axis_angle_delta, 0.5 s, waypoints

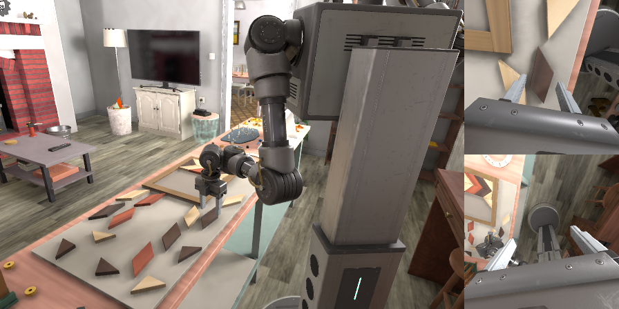R 315 -26 550, 0 0 -100, 0 -100 0, 110. L 158 400 54, 0 0 -100, -63 -78 0, 60. Base. Camera -699 415 621, 92 -9 -38, -9 -100 4

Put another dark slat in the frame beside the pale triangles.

right position: 0.0 0.0 0.0
left position: 0.0 0.0 -2.4
base: 0.0 0.0 0.0
